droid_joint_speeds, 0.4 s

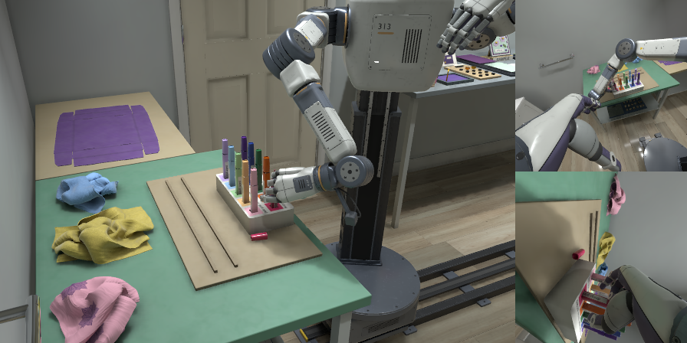R joints 90 16 -136 68 -98 109 -93, 511 -328 895, -72 -47 -51, 54 -84 1, 32, tips 15 14 124, 15 80 125, 7 43 72, -10 41 63, -21 39 57. L joints -34 134 60 113 145 -55 5, 401 79 1254, -31 -16 -94, -60 80 6, 96, tips 15 12 123, 21 -106 124, 4 -106 125, -13 -107 122, -28 -104 102. Torso joints 727. Base. Camera 1503 -284 1456, -89 -8 -45, -9 100 0

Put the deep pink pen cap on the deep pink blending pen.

[0.03, 0.01, 0.00, 0.03, 0.01, 0.01, 0.00, 0.66, 0.000, 0.000, 0.000, 0.000, 0.000, 0.000, -0.002, 0.000, 0.003, 0.000, 0.002, 0.004, 0.001, -0.003, 0.002, 0.00, 0.00, 0.00, 0.00, 0.00, 0.00, 0.00, 0.00, 0.000, 0.000, 0.000, 0.000, 0.000, 0.000, 0.000, 0.000, 0.000, 0.000, 0.000, 0.000, 0.000, 0.000, 0.000, 0.000, 0.000, 0.000, 0.000]
